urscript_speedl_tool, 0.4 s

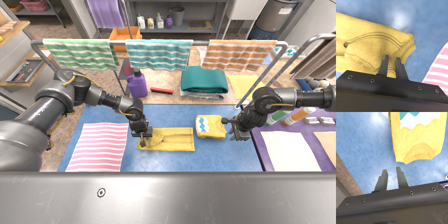R 340 645 253, 1 100 0, 1 0 100, 24. L -141 749 279, 0 100 0, -100 0 1, 19. Base. Head 0 58. Camera 1626, 0 85 53, 100 0 0

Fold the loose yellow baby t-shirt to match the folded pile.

speedl(in_tool([0.000, 0.000, 0.000, 0.00, 0.00, 0.00]), a=5) # right
rq_move(199) # right
speedl(in_tool([0.002, -0.002, 0.001, -0.01, 0.00, 0.00]), a=5) # left
rq_move(229) # left
set_base([0.000, 0.000, 0.000])
set_head([0.00, 0.00])
